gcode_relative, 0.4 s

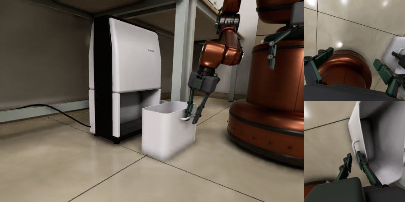R 360 -332 150, -1 -22 -98, -2 -97 22, 21. L 353 -9 351, 0 0 -100, 0 -100 0, 138. Camera 1029 -55 335, -80 -58 -17, -59 81 3

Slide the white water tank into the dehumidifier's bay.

T1 G91 G1 X-0.6 Y-3.3 Z-4.8 A-4.3 B0.0 C-0.6 S21.0
